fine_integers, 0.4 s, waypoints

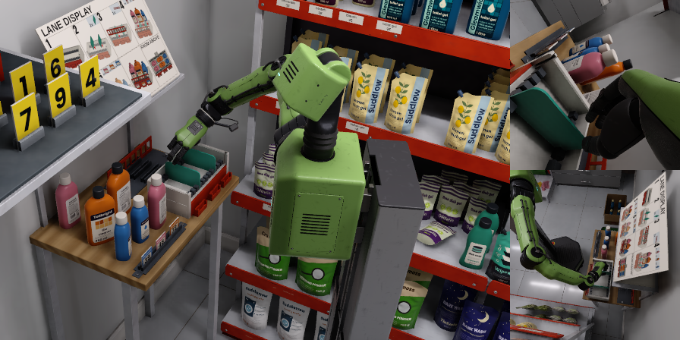R 414 -553 1000, 50 -9 -86, 38 91 13, 19, tips 15 30 124, 24 64 125, 6 64 125, -10 40 66. Base. Camera 179 1065 2125, 0 -82 -58, -100 -4 7
41440,-55254,100017,5566,25455,282,1880,1487,2984,12444,2373,6357,12530,624,6370,12482,-995,4024,6604,0,0,0

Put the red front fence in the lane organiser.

47306,-59171,100423,10053,21326,-544,2110,1495,2835,12443,2374,6454,12532,581,6509,12485,-997,4023,6614,10,0,-1
